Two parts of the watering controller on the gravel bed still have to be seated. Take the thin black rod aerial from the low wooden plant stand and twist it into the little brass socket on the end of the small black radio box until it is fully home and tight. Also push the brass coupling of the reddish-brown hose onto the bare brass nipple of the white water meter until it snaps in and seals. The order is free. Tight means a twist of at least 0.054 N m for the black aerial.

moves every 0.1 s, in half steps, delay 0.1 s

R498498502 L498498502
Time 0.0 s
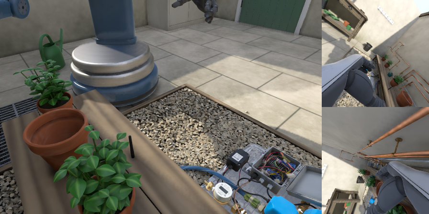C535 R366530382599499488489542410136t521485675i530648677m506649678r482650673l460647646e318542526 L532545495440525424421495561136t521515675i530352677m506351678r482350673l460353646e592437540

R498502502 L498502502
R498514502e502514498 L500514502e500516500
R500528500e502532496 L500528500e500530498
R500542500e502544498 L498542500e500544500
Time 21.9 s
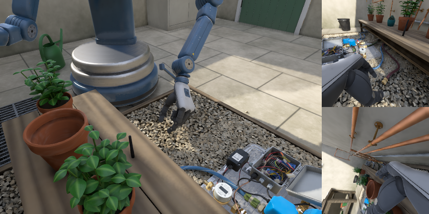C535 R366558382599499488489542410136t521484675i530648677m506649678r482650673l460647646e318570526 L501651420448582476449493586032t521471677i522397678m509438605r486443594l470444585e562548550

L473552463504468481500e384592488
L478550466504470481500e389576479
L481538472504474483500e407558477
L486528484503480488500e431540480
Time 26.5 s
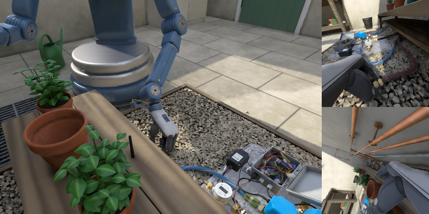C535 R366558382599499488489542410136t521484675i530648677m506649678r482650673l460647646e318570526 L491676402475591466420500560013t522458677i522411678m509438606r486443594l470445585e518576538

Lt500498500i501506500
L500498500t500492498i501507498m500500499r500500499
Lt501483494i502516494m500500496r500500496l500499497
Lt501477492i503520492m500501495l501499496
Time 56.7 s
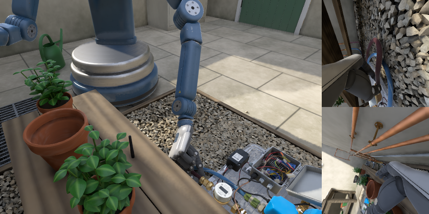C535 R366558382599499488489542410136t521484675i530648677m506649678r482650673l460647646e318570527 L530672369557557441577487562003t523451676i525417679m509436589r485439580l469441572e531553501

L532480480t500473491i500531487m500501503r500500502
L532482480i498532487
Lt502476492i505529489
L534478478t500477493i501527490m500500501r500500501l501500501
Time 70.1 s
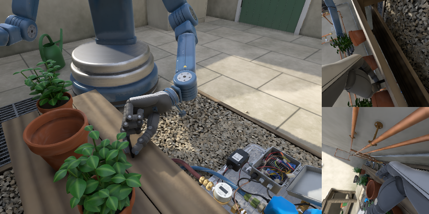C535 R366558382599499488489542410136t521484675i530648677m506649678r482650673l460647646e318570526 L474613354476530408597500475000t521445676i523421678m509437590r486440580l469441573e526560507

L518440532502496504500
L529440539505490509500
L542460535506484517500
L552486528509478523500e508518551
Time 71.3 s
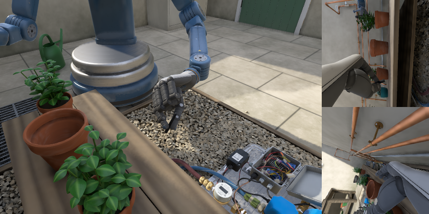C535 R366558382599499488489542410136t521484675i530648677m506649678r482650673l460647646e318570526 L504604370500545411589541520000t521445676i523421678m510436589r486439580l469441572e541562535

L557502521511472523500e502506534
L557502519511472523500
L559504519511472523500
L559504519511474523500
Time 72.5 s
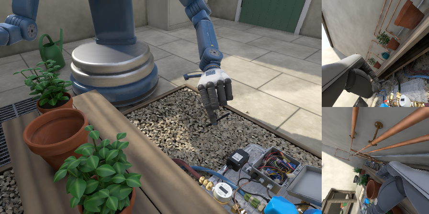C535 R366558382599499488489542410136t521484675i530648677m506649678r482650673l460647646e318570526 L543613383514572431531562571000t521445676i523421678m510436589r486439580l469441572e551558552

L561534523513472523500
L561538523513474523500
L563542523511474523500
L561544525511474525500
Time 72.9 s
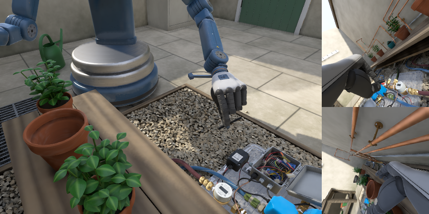C535 R366558382599499488489542410136t521484675i530648677m506649678r482650673l460647646e318570526 L556622388512580441506559581000t521445676i523421678m510436589r486439580l469441572e553556554

L562546527513472525500
L564546527513472523500
L563548525513474523500e518484484
L563546525513474523500e521478477
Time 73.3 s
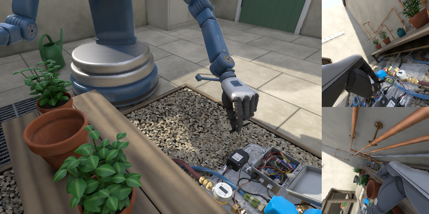C535 R366558382599499488489542410136t521484675i530648677m506649678r482650673l460647646e318570526 L569633394506586450479550584000t521445676i523421678m510436589r486439580l469441572e555555553

L565544524513474523500e521478475
L563546525513474523500e519478472
L564548527513474523500e518476466
L566546526513474523500e518474462
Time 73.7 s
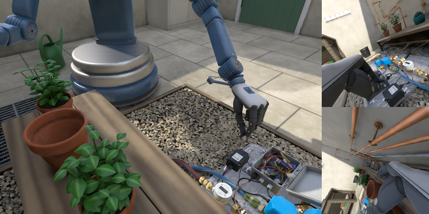C535 R366558382599499488489542410136t521485675i530648677m506649678r482650673l460647646e318570526 L582645399498591459456536582000t521445676i523421678m510436589r486439580l469441572e559551549

L563544525513474523500e517472456
L559542523513476521500e516472452
L549530518510480515500e513474456
L536520516507486511500e508482465
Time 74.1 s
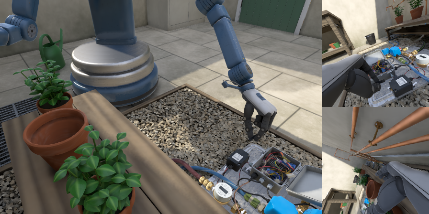C535 R366558382599499488489542410136t521484675i530648677m506649678r482650673l460647646e318570526 L595656404489593466437520575000t521445676i523421678m510436589r486439580l469441572e563545540

L517508508505492505500e501490478
hold
L498496500
hold
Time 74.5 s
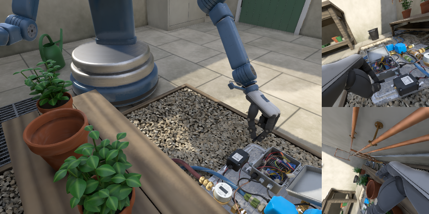C535 R366558382599499488489542410136t521484675i530648677m506649678r482650673l460647646e318570526 L598658406487594467432516572000t521445676i523421678m510436589r486439580l469441572e564542536

hold
hold
L494510501
L488526501500498500500
L482540500
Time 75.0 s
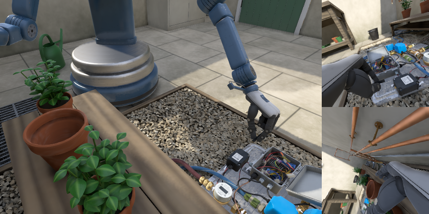C535 R366558382599499488489542410136t521484675i530648677m506649678r482650673l460647646e318570526 L598659406487594468433516572000t521445676i523421678m510436589r486439580l469441572e563543536

L482546500
L484542500500498498500
L486532500
L490520497t505470488i506530486
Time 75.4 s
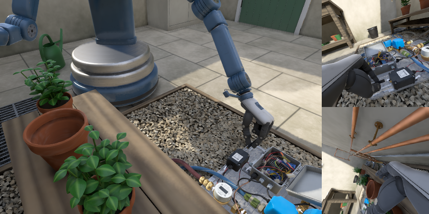C535 R366558382599499488489542410136t521485675i530648677m506649678r482650673l460647646e318570526 L594668405487594468432515572000t521445676i523421678m510436589r486439580l469441572e555550532

L493512495
L496506497
hold
hold
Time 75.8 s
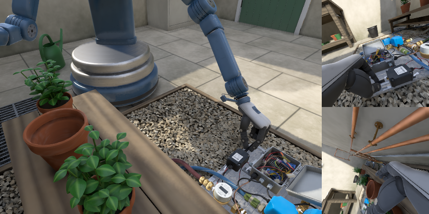C535 R366558382599499488489542410136t521484675i530648677m506649678r482650673l460647646e318570526 L593672405488594468432516571000t521445676i523422678m510436589r486439580l469441572e551553529

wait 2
L498496498
L496496497
L493494495
L495494495
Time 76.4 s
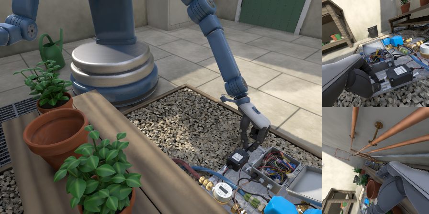C535 R366558382599499488489542410136t521484675i530648677m506649678r482650673l460647646e318570526 L593672404488594468432516571000t521445676i523422678m510436589r486439580l469441572e551553529

L496496497
L496496497
L494496497
L496494497
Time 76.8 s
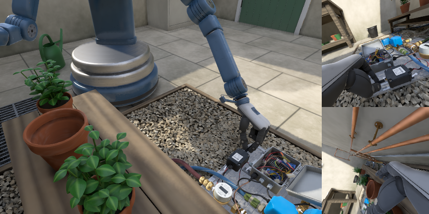C535 R366558382599499488489542410136t521485675i530648677m506649678r482650673l460647646e318570526 L592672403488594468432516571000t521445676i523422678m510436589r486439580l469441572e550553528

L496496498
L496496497
L494496497
L494496497
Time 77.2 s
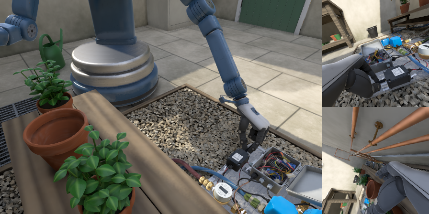C535 R366558382599499488489542410136t521484675i530648677m506649678r482650673l460647646e318570526 L591672402488594468432516571000t521446676i523422678m510436589r486439580l469441572e550553528

L500494502
hold
hold
hold
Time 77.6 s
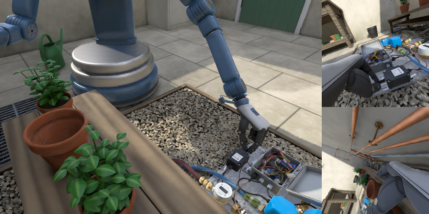C535 R366558382599499488489542410136t521484675i530648677m506649678r482650673l460647646e318570526 L591673402488594468432516571000t521445676i523421678m510436589r486439580l469441572e550553527

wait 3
L498494500
L498494500498498500500
L496494500496500497500
L494494501493500493500
L494494501489500491500
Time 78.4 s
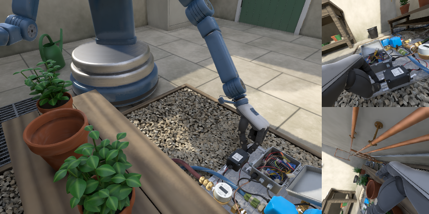C535 R366558382599499488489542410136t521485675i530648677m506649678r482650673l460647646e318570526 L591673402489594466432518571000t521445676i523421678m510436589r486439580l469441572e548555528

L494496503487500491500
L494496503485500490500
L492496503484500488500
L492498503484500488500
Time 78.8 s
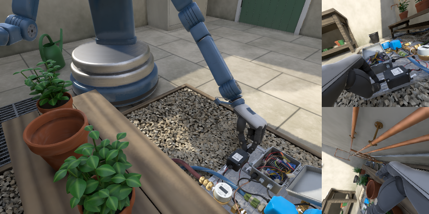C535 R366558382599499488489542410136t521485675i530648677m506649678r482650673l460647646e318570526 L591672402495591458433528569000t521445676i523421678m510436589r486439580l469441572e540563532

L492498503484498488500
L493498505486498488500t507470488
L493498505489500489500
hold
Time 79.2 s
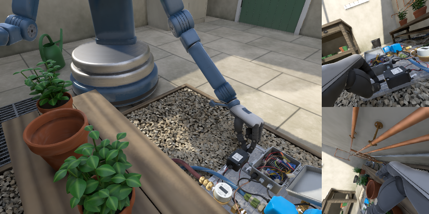C535 R366558382599499488489542410136t521485675i530648677m506649678r482650673l460647646e318570526 L591672402503587450436540566000t521445676i523421678m510436589r486439580l469441572e526570532

hold
hold
L500496502
L500498502
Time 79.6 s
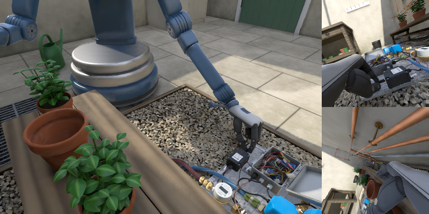C535 R366558382599499488489542410136t521485675i530648677m506649678r482650673l460647646e318570526 L591672402504586448437542565000t521445676i523421678m510436589r486439580l469441572e523572531

L502498504
L502498504
L502498504
hold
hold
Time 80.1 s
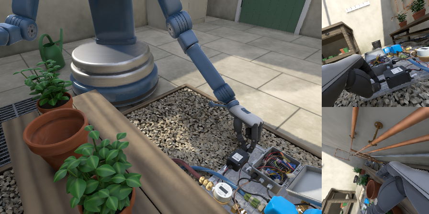C535 R366558382599499488489542410136t521484675i530648677m506649678r482650673l460647646e318570527 L591673402504585448437542565000t522445676i523421678m510436589r486439580l469441572e523571531

L500498502t503485495i503516494
L498498500t499500500i500501500
Lt500501500i500499500
hold
L498496500509498495500t501500499i500499499
L496492498517496492500t500501500
L494490497523496489500t500505500i499496500m500500501r500500501l500500501
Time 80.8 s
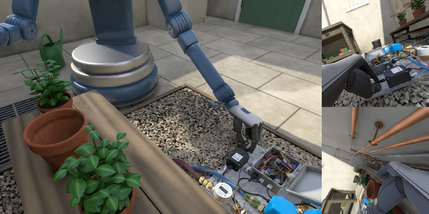C535 R366558382599499488489542410136t521484675i530648677m506649678r482650673l460647646e318570526 L591673402506588452437541566000t522447676i523418678m510436589r486439580l469441572e523572531

L493488495525496489500t499509501i498492500m500499505r500500504l500501502
L493488495525496491500t499511500i498487499m500502509r500501506l501503507
L496488497525498493500t499512500i499487500m500505508r500502505l501502504
L496490498526498495500t500512500i500489500m499502508r500505506l501502508
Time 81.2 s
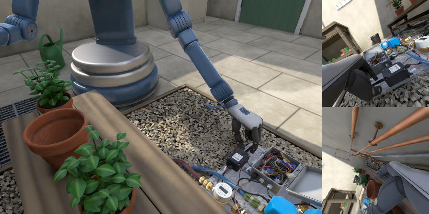C535 R366558382599499488489542410136t521484675i530648677m506649678r482650673l460647646e318570526 L590672402514594468438533571013t521457677i521408677m510437596r486440585l469443577e524572533

L496490498526498499500t500511500i500491501m499500507r500504506
L494492499527500503500i500495500l501501506
L498490496527500505500t500504500r500500503
L498492498527498507500m500500502r500499502
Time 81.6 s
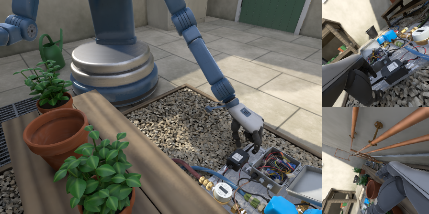C535 R366558382599499488489542410136t521484675i530648677m506649678r482650673l460647646e318570526 L589671403515598487437520575030t521469676i521397678m509438604r486444591l470445584e530568530

L496492500527498509500r500499502
L496490500525500511500
L496492498523500509500
L500500500515500506500
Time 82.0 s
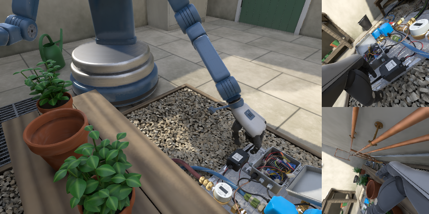C535 R366558382599499488489542410136t521484675i530648677m506649678r482650673l460647646e318570526 L588671404509599506436502577031t521470677i521397678m509439605r486443593l470445585e534563523

L498504500
L498504502
hold
hold
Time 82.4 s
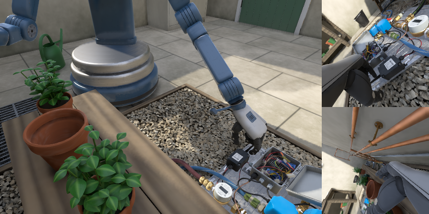C535 R366558382599499488489542410136t521484675i530648677m506649678r482650673l460647646e318570527 L587672404507599510436497577031t521470677i521397678m509439605r486443593l470445585e534561518

hold
L500502500
L500508502
L490506513
L481498524
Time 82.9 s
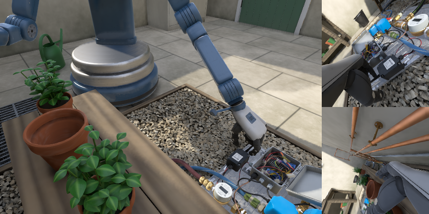C535 R366558382599499488489542410136t521484675i530648677m506649678r482650673l460647646e318570527 L587673405507599510436497577031t521470677i521397678m509439605r486443593l470445585e533561517

L481492524
L488486516
L493486509i500511499e509500511
L497484504i501516499
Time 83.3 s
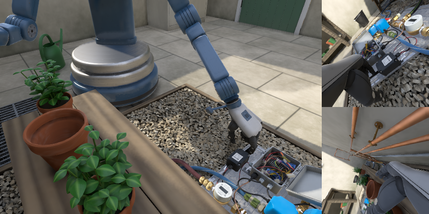C535 R366558382599499488489542410136t521485675i530648677m506649678r482650673l460647646e318570527 L584673408507599510436497577037t521470677i521384679m509438605r486443593l470445585e534563524

Li501520498
Li501522498
Li502525497
Li502527497
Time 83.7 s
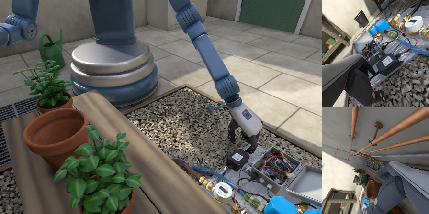C535 R366558382599499488489542410136t521484675i530648677m506649678r482650673l460647646e318570526 L584672408507599510436497577037t521470677i520384679m509438605r486443593l470445585e535563524

Li502529496
Li502530495
Li503531495
Li504532494
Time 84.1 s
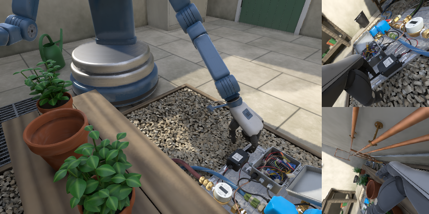C535 R366558382599499488489542410136t521484675i530648677m506649678r482650673l460647646e318570526 L585670407507599509436498577035t521470677i520388679m509438605r486443593l470445585e536563524

Li504532494
Li504531493
Li504527494
L490514513
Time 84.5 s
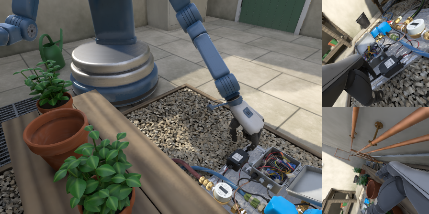C535 R366558382599499488489542410136t521484675i530648677m506649678r482650673l460647646e318570526 L585669407509599508436499577030t521470677i521399677m509439605r486443593l470445585e536563525

hold
L488504514i503524495
L488490514i503523495
L489482511
L495480507
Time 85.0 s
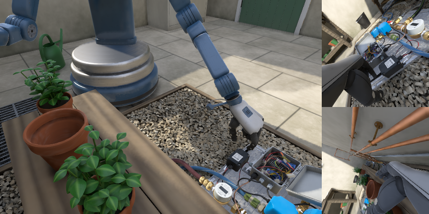C535 R366558382599499488489542410136t521485675i530648677m506649678r482650673l460647646e318570526 L585668408509599508436499577030t521470677i521398678m509439605r486443593l470445585e536563527

L509480489i498488503
L521488475i497479505
L521506475i497479504
L516522482i499489502
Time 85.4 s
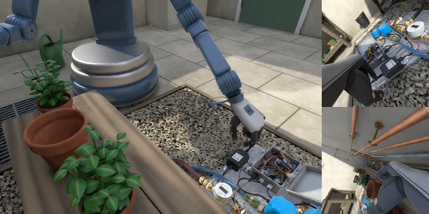C535 R366558382599499488489542410136t521484675i530648677m506649678r482650673l460647646e318570527 L586666406507599510436497577025t521470677i522408676m509438605r486443593l470445585e537562525

L505532493
L498534502
L488522516
L479508527
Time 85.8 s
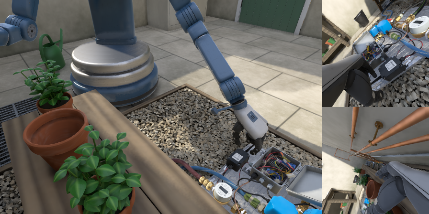C535 R366558382599499488489542410136t521484675i530648677m506649678r482650673l460647646e318570526 L588672404507599511436496577031t521470677i521397678m509438605r486443593l470445585e534560517

L479494525
L484490518i500503499
L491488511i500509499
L497486504i501515498
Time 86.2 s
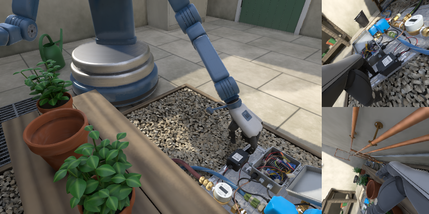C535 R366558382599499488489542410136t521484675i530648677m506649678r482650673l460647646e318570527 L585673408507599510436497577037t521470677i521386679m509438605r486443593l470445585e535563524

L497480504i501519498
L495474505i501522497
L495472505i501525497
L495478507i502527496
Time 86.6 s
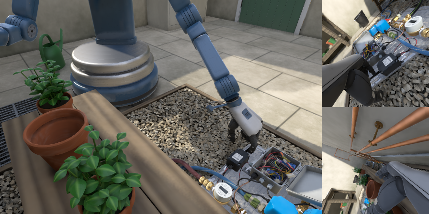C535 R366558382599499488489542410136t521485675i530648677m506649678r482650673l460647646e318570526 L584670408507599510436497577038t521470677i520384679m509438605r486443593l470445585e536563526

L497486504i502519497
L500484500i501509499
L512482486i499492502
L521490477i499488502
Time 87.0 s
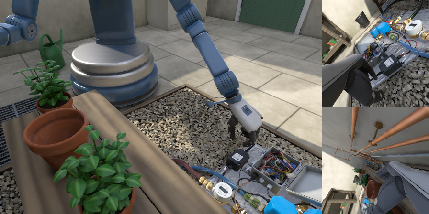C535 R366558382599499488489542410136t521484675i530648677m506649678r482650673l460647646e318570527 L584666409507599510436497577024t521470677i522410675m509439605r486443593l470445585e537563528

L521506475i499490502
L516520482
L507532493
L498534502
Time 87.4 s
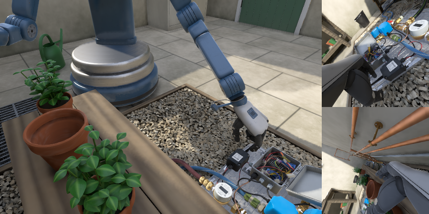C535 R366558382599499488489542410136t521484675i530648677m506649678r482650673l460647646e318570526 L588668404507599510436496577031t521470677i521397678m509438605r486443593l470445585e536560520

L486524516
L477508527
L479494525
L486488516
